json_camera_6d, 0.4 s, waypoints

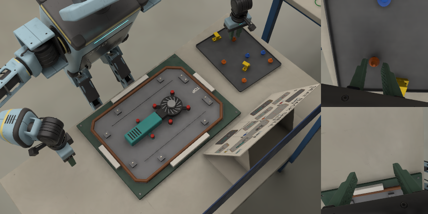R -343 177 1402, 3 49 87, -66 -65 39, 70. L 345 -332 1787, 3 48 87, -91 37 -18, 27. Base. Camera 1438, -3 -48 -87
{"right": {"position": [-0.343, 0.177, 1.402], "rotation": [-0.752, 0.587, -0.299, -0.658, -0.647, 0.385], "gripper": 0.070}, "left": {"position": [0.345, -0.332, 1.787], "rotation": [0.405, 0.794, -0.453, -0.914, 0.366, -0.176], "gripper": 0.027}, "base": [0.000, 0.000, 0.000]}

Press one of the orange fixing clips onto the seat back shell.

{"right": {"position": [-0.343, 0.177, 1.402], "rotation": [-0.752, 0.587, -0.299, -0.658, -0.647, 0.385], "gripper": 0.070}, "left": {"position": [0.345, -0.327, 1.797], "rotation": [0.406, 0.794, -0.452, -0.913, 0.367, -0.175], "gripper": 0.000}, "base": [0.000, 0.000, 0.000]}
